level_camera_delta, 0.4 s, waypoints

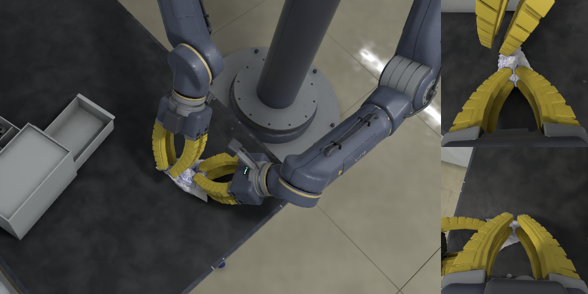R 33 1058 478, -12 85 -52, -82 21 53, 5. L 97 1091 478, -71 64 28, 36 -1 93, 4. Camera 1115, 11 89 45, 99 -12 0

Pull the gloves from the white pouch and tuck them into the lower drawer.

R501527498500500500502 L500500500500500500502
